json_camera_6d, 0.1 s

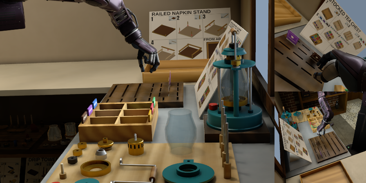R 37 -81 1659, -3 97 25, 99 7 -13, 18, tips 12 23 105, 19 55 105, 6 54 105, -8 34 55, -18 33 50. Base. Camera 1263, -6 -97 -24
{"arm": {"position": [0.037, -0.081, 1.659], "rotation": [0.145, -0.242, 0.959, 0.989, 0.067, -0.132], "gripper": 0.018, "thumb": [0.012, 0.023, 0.105], "index": [0.019, 0.055, 0.105], "middle": [0.006, 0.054, 0.105], "ring": [-0.008, 0.034, 0.055], "little": [-0.018, 0.033, 0.050]}, "base": [0.000, 0.000, 0.000]}

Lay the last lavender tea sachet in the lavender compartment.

{"arm": {"position": [0.068, -0.094, 1.706], "rotation": [0.127, -0.246, 0.961, 0.992, 0.052, -0.118], "gripper": 0.018, "thumb": [0.012, 0.023, 0.105], "index": [0.019, 0.055, 0.105], "middle": [0.006, 0.054, 0.105], "ring": [-0.008, 0.034, 0.055], "little": [-0.018, 0.033, 0.049]}, "base": [0.000, 0.000, 0.000]}
